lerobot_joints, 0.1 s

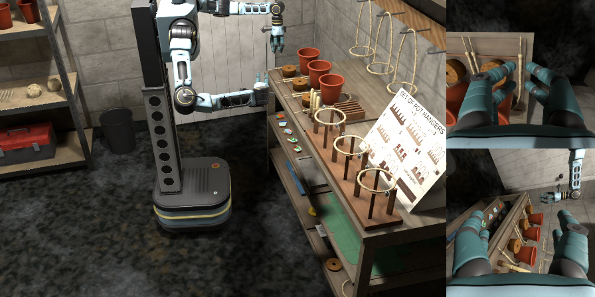R joints -7 52 -1 103 118 -78 -74, 390 -216 926, 4 92 -39, 20 37 91, 112, tips 19 -66 131, 19 66 131, -19 66 131, -19 -66 131. L joints 48 49 -47 79 71 -92 -61, 520 321 870, -3 -15 -99, -18 97 -14, 14, tips 18 15 131, 19 -15 131, -19 -15 131, -19 15 131. Torso joints 711. Base. Camera 273 -2027 1931, -3 81 -59, 100 -1 -7
{"right_j1.pos": -7.2, "right_j2.pos": 52.4, "right_j3.pos": -1.0, "right_j4.pos": 102.7, "right_j5.pos": 118.4, "right_j6.pos": -78.1, "right_j7.pos": -74.4, "right_grip.pos": 100, "right_thumb_x.pos": 18.6, "right_thumb_y.pos": -66.0, "right_thumb_z.pos": 131.1, "right_index_x.pos": 18.6, "right_index_y.pos": 65.8, "right_index_z.pos": 131.2, "right_middle_x.pos": -18.6, "right_middle_y.pos": 65.9, "right_middle_z.pos": 131.1, "right_ring_x.pos": -18.6, "right_ring_y.pos": -65.9, "right_ring_z.pos": 131.1, "left_j1.pos": 48.1, "left_j2.pos": 49.0, "left_j3.pos": -46.6, "left_j4.pos": 79.1, "left_j5.pos": 71.2, "left_j6.pos": -92.0, "left_j7.pos": -60.5, "left_grip.pos": 12, "left_thumb_x.pos": 18.2, "left_thumb_y.pos": 15.2, "left_thumb_z.pos": 131.4, "left_index_x.pos": 18.6, "left_index_y.pos": -14.8, "left_index_z.pos": 131.3, "left_middle_x.pos": -18.6, "left_middle_y.pos": -15.2, "left_middle_z.pos": 131.4, "left_ring_x.pos": -18.6, "left_ring_y.pos": 14.9, "left_ring_z.pos": 131.3, "t1.pos": 711.4, "forward.pos": 0.0, "left.pos": 0.0, "turn_left.pos": 0.0}

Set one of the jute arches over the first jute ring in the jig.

{"right_j1.pos": -7.2, "right_j2.pos": 52.4, "right_j3.pos": -1.0, "right_j4.pos": 102.7, "right_j5.pos": 118.4, "right_j6.pos": -78.1, "right_j7.pos": -74.4, "right_grip.pos": 100, "right_thumb_x.pos": 18.6, "right_thumb_y.pos": -65.8, "right_thumb_z.pos": 131.2, "right_index_x.pos": 18.6, "right_index_y.pos": 65.7, "right_index_z.pos": 131.2, "right_middle_x.pos": -18.6, "right_middle_y.pos": 65.7, "right_middle_z.pos": 131.2, "right_ring_x.pos": -18.6, "right_ring_y.pos": -65.7, "right_ring_z.pos": 131.2, "left_j1.pos": 47.4, "left_j2.pos": 48.5, "left_j3.pos": -47.0, "left_j4.pos": 78.5, "left_j5.pos": 70.6, "left_j6.pos": -90.8, "left_j7.pos": -60.7, "left_grip.pos": 12, "left_thumb_x.pos": 18.2, "left_thumb_y.pos": 15.5, "left_thumb_z.pos": 131.6, "left_index_x.pos": 18.6, "left_index_y.pos": -15.4, "left_index_z.pos": 131.3, "left_middle_x.pos": -18.6, "left_middle_y.pos": -15.4, "left_middle_z.pos": 131.3, "left_ring_x.pos": -18.6, "left_ring_y.pos": 15.5, "left_ring_z.pos": 131.1, "t1.pos": 711.3, "forward.pos": 0.1, "left.pos": 0.1, "turn_left.pos": 0.0}
